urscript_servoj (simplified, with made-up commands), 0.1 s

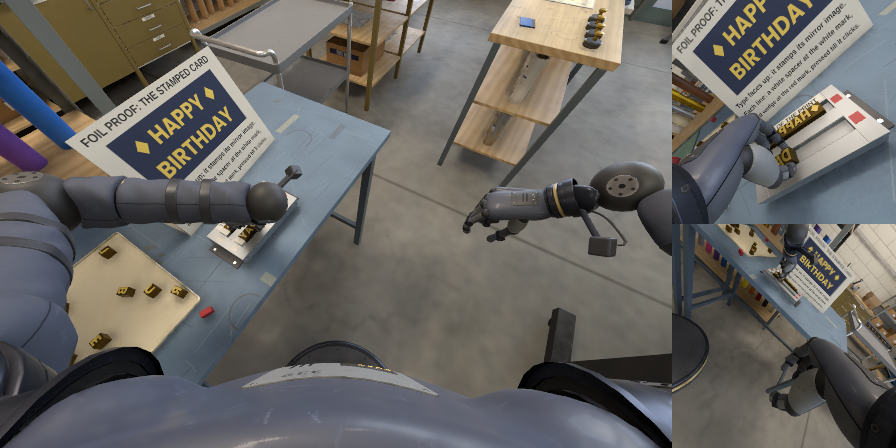R joints 4 78 -14 117 104 -58 -50, 400 -301 122, 2 5 -100, 34 94 5, 21, tips 15 22 125, 15 72 126, 7 43 74, -10 40 66, -21 39 59. L joints 69 41 -98 118 40 -110 139, 450 224 50, 2 4 -100, -49 -87 -5, 10, tips 15 -30 124, 15 -64 125, 7 -45 63, -10 -43 56, -22 -42 51. Torso joints 754. Base. Camera 119 2 601, 52 2 -85, 3 -100 0
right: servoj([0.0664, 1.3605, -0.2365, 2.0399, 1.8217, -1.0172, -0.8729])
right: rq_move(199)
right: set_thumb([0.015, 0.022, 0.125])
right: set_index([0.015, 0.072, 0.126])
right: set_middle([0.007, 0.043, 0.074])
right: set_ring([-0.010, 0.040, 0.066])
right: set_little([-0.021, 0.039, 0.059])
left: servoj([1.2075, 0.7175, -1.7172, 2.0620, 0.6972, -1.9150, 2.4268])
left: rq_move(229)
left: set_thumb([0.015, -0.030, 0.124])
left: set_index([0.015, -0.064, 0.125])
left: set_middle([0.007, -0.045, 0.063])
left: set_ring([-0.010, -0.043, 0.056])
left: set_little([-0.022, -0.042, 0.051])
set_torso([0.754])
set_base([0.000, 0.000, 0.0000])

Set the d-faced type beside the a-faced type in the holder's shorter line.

right: servoj([0.0654, 1.3613, -0.2360, 2.0403, 1.8223, -1.0165, -0.8731])
right: set_index([0.015, 0.072, 0.125])
right: set_middle([0.007, 0.044, 0.074])
right: set_little([-0.021, 0.040, 0.059])
left: servoj([1.2017, 0.7180, -1.7199, 2.0612, 0.6917, -1.9118, 2.4293])
left: rq_move(255)
left: set_thumb([0.017, -0.048, 0.118])
left: set_index([0.018, -0.047, 0.119])
left: set_ring([-0.010, -0.043, 0.055])
left: set_little([-0.021, -0.041, 0.051])
set_base([0.000, 0.000, -0.0001])
